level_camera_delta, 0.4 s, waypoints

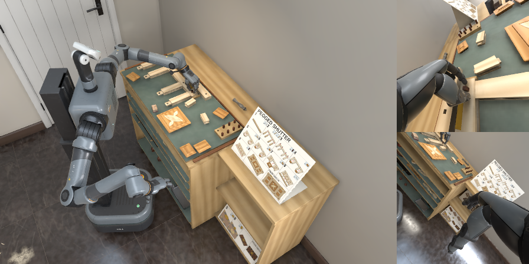R -188 1289 734, 1 100 -1, 67 0 74, 96, tips 17 -13 122, 29 106 123, 6 107 125, -18 107 121. L -41 1410 1562, 4 100 -3, -85 4 53, 10, tips 17 -28 124, 25 -65 124, 6 -44 71, -13 -40 64. Base. Camera 2294, 0 76 65, 100 0 0

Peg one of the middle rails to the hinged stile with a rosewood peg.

R500500500t500500500i500500500m500500500r500500500 L499495500500500500501t500501500i500500501m500500503r500500502 B500500500
